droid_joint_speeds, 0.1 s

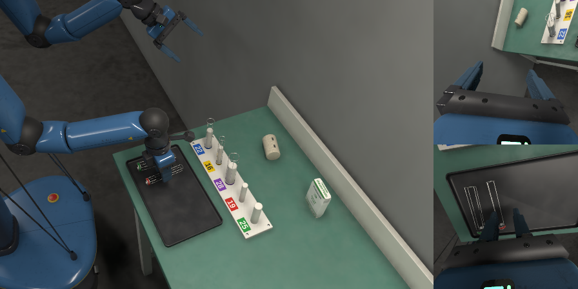R joints 10 8 95 2 -98 156, 502 -282 911, 10 2 -99, 25 -97 0, 33. L joints -20 18 108 0 -77 116, 638 15 1125, 71 -25 -66, -71 -21 -68, 94. Torso joints 785. Camera 367 -1010 1924, 24 60 -76, 96 -28 8

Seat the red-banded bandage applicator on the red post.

[-0.12, 0.01, -0.05, -0.17, -0.33, 0.11, 0.65, 0.00, 0.00, 0.00, 0.00, 0.00, 0.00, 0.00, 0.000]
